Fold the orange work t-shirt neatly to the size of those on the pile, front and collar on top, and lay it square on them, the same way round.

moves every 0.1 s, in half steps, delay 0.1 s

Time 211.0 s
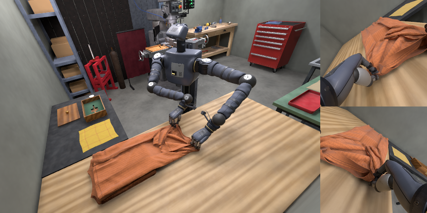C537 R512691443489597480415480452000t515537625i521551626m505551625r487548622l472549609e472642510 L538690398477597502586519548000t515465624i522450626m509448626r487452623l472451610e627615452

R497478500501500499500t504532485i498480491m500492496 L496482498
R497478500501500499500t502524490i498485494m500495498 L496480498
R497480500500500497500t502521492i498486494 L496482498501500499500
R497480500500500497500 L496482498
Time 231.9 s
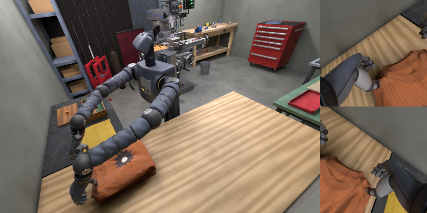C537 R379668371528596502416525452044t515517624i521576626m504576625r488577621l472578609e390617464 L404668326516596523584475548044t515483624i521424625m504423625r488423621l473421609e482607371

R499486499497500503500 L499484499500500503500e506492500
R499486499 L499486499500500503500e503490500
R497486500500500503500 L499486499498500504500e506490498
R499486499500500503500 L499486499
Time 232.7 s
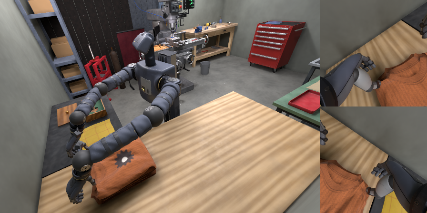C537 R378662371524597500415521452044t515517624i521576626m504576625r488577621l472578609e389613465 L404662325511597520585480548044t515483624i521424625m504423625r488423621l473421609e485603371

hold
hold
L500500500
R501498501 L503498500
R511490506497500503500 L511488503500500503500
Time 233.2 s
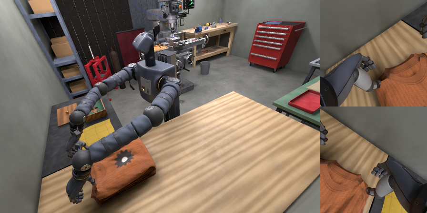C537 R378662371524597500415521452044t515517624i521576626m504576625r488577621l472578609e389613465 L404662325511597520585480548044t515483624i521424625m504423625r488423621l473421609e485603371

R520478514497500505500 L522476507497500505500
R526472517497500505500 L529472512497500505500
R527470516497500505500 L530472513497500505500
R525472516497500505500 L529472512497500505500
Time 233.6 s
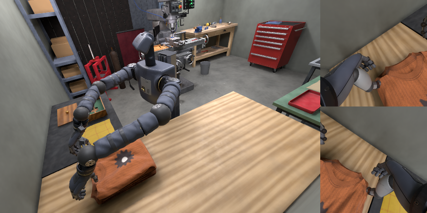C537 R382657373520598497414516451044t515517624i521576626m504576625r488577621l472578609e385611468 L408658327508598518586484549044t515483624i521424625m504423625r488423621l473421609e493600369

R523474514497500505500 L526472511498500507500
R525474516497500505500 L526474511500500506500
R525472516497500505500 L528472510498500504500
R525472516497500505500 L528470510497500505500
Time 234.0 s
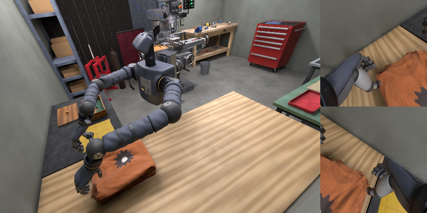C537 R388651377515599494413510451044t515517624i521576626m504576625r488577621l472578609e381608471 L415651329503599516586489549044t515483624i521424625m504423625r488423621l473421609e507596368

R527474516498500504500 L529474512497500505500
R530478519498500504500e495480507 L532478515498500504500e545488503
R534482520498500504500 L534482518498500504500e547488504
R534484523 L539484519
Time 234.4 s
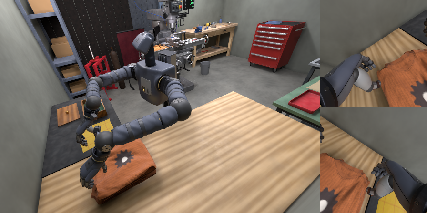C537 R394646380512599493413507451044t515517624i521576626m504576625r488577621l472578609e380605472 L421646332500599514587493549044t515483624i521424625m504423625r488423621l473421609e514594368

R536484522499500501500 L539486519499500501500
R536486522499500501500 L539486519499502501500
R536486522500500503500 L539486519500502503500
R536484522498500504500 L537484518498500504500
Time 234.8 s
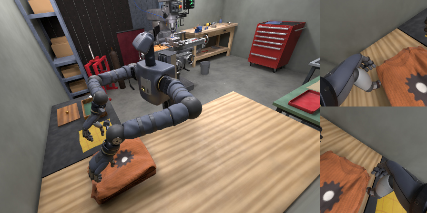C537 R402643386510599491413504451044t515517624i521576626m504576625r488577621l472578609e380602473 L430643337498599513587496549044t515483624i521424625m504423625r488423621l473421609e528594370

R537484523 L536484519
R537484523500500503500e504484499 L537484521500500503500
R536484522500500503500e507472499 L537484521500500503500
R536484522498500504500e508462501 L539484519499500501500
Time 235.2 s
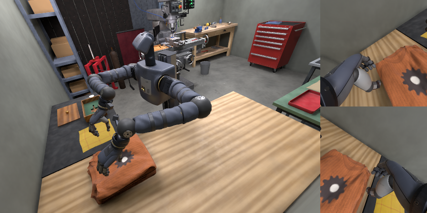C537 R410639391507599490413501451044t515517624i521576626m504576625r488577621l472578609e381598473 L438639341495599511587499549044t515483624i521424625m504423625r488423621l473421609e538596372

R533486522e508458503 L536486516499500501500
R520492514e505472503 L521490511
Re503492500
L497500500500500500500
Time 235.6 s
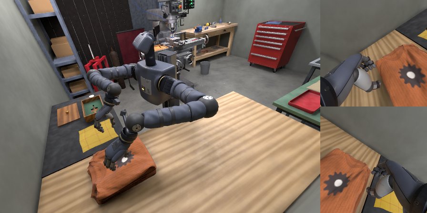C537 R415637394506599489413500451044t515517624i521576626m504576625r488577621l472578609e382592473 L444637343494599510587500549044t515483624i521424625m504423625r488423621l473421609e543598374

hold
Ri500501500
Rt516508500i501510500m500504501r500501501
Rt540527493i502534495m500521503r499513502l499504500 L501500501
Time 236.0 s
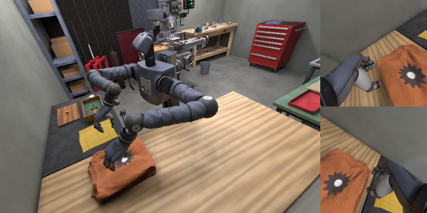C537 R415637394506599489413500451045t519519625i521579626m504577625r488577621l472578609e382593473 L443637343494599510587500549044t515483624i521424625m504423625r488423621l473421609e543598374

Rt551548478i504552483m500547498r497536497l495516497
Rt535561462i504548476m500559485r496553485l491528490
Rt499562455m500545480r496549477l490534481
Rt485541470m500523485r498524485l493526481
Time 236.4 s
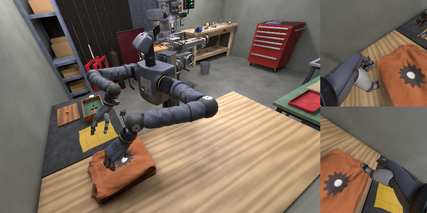C537 R415637394506599490413500451044t573574595i525633607m504634619r484624614l465601603e382593473 L443637343494599511587500549044t515483624i521424625m504423625r488423621l473421609e543598374

Rt489518487i501507493m500510491r499510491
Rt494505497m501508492r500506494l499506493
R501502501499500501500t496501500i501504496
R507516499497498505500
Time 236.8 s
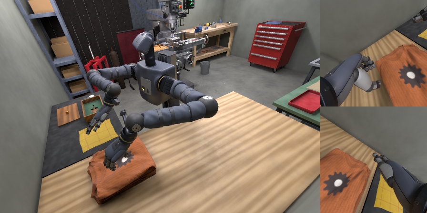C537 R415637394506599489413500451028t558603574i526642598m504651604r483644599l460622586e382593473 L443637343494599511587500549044t515483624i521424625m504423625r488423621l473421609e543598374

R513532497495496512500m500501499
R516540497495498515500
R517542498495498515500
R516542500495498515500
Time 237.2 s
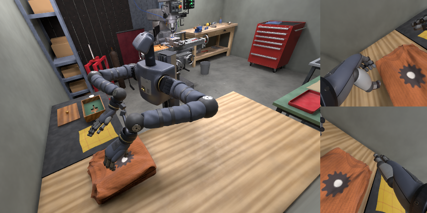C537 R417644393497599486414490450030t555604574i527644597m505653602r483645598l460623585e383594471 L443637343494599511587500549044t515483624i521424625m504423625r488423621l473421609e543598374

R514540498495498515500e509538484
R514540498495496515500e512550481
R514540498494496514500e512552484
R516542497494498514500e515552484
